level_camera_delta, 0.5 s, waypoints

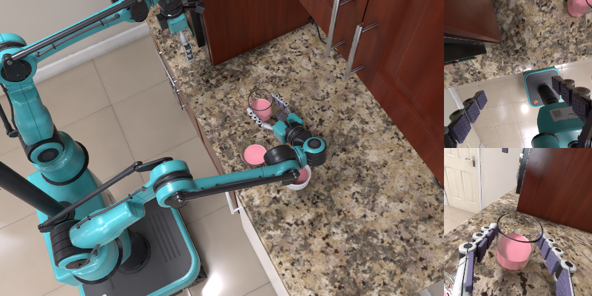R 6 1194 711, -55 26 79, 82 0 57, 77. L -234 1063 861, 0 100 0, 43 0 -90, 116. Camera 2202, -9 90 43, 99 10 0

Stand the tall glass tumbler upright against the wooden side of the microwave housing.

R578488671500566501488 L500500501500500500500
